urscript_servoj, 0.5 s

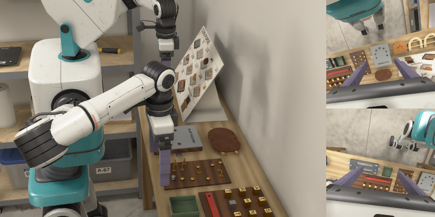R joints 29 117 -2 124 -54 99 -151, 264 -386 261, 0 0 -100, 0 100 0, 128. L joints 124 21 -92 99 123 -95 70, 372 46 275, 0 0 -100, 15 99 0, 101. Torso joints 386. Base. Camera 102 -1215 957, 17 83 -53, 98 -20 0
servoj([0.5084, 2.0437, -0.0417, 2.1713, -0.9374, 1.7194, -2.6269]) # right
rq_move(0) # right
servoj([2.1622, 0.3730, -1.6045, 1.7299, 2.1410, -1.6580, 1.2221]) # left
rq_move(53) # left
set_torso([0.386])
set_base([0.000, 0.000, 0.0000])

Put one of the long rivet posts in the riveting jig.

servoj([0.5074, 2.0447, -0.0398, 2.1721, -0.9371, 1.7196, -2.6260]) # right
servoj([2.0429, 0.7527, -1.6444, 2.0299, 1.9877, -1.6448, 0.7991]) # left
rq_move(116) # left
set_base([0.000, 0.000, -0.0002])
